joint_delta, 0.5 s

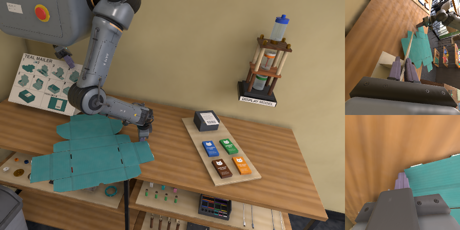R joints -34 -10 22 95 -22 -49 57, 186 -275 16, 19 11 -97, -86 -46 -22, 0. L joints 42 52 -63 78 -76 25 -141, 389 245 252, -27 -70 -66, -82 -19 54, 15. Torso joints 681. Base. Camera -681 -597 836, 81 16 -57, 26 -96 10

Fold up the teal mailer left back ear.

R497501500502509498499500 L481515511526531470529485 B500500500
